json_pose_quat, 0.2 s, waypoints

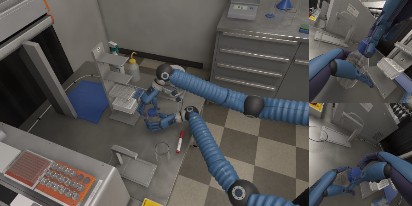R 1013 -176 141, -1 -1 -100, 64 77 -1, 65, tips 15 2 143, 24 82 142, 6 82 142, -9 31 70. L 1041 -197 58, 95 -15 -26, -15 -99 0, 57, tips 15 -4 145, 22 -82 141, 6 -69 143, -10 -85 138. Camera 644 476 1016, 32 -60 -74, -92 -39 -8
{"right": {"position": [1.013, -0.176, 0.141], "rotation": [0.003, -0.342, -0.940, 0.004], "gripper": 0.065, "thumb": [0.015, 0.002, 0.143], "index": [0.024, 0.082, 0.142], "middle": [0.006, 0.082, 0.142], "ring": [-0.009, 0.031, 0.070]}, "left": {"position": [1.041, -0.197, 0.058], "rotation": [0.046, 0.791, -0.063, 0.607], "gripper": 0.057, "thumb": [0.015, -0.004, 0.145], "index": [0.022, -0.082, 0.141], "middle": [0.006, -0.069, 0.143], "ring": [-0.010, -0.085, 0.138]}}

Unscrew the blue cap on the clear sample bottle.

{"right": {"position": [1.013, -0.175, 0.141], "rotation": [0.000, -0.547, -0.837, 0.002], "thumb": [0.015, 0.001, 0.142], "index": [0.024, 0.083, 0.142], "ring": [-0.009, 0.032, 0.070]}, "left": {"position": [1.042, -0.197, 0.057], "rotation": [0.048, 0.791, -0.061, 0.607], "gripper": 0.042, "thumb": [0.016, -0.027, 0.147], "index": [0.022, -0.070, 0.141], "middle": [0.006, -0.049, 0.136], "ring": [-0.010, -0.081, 0.137]}}
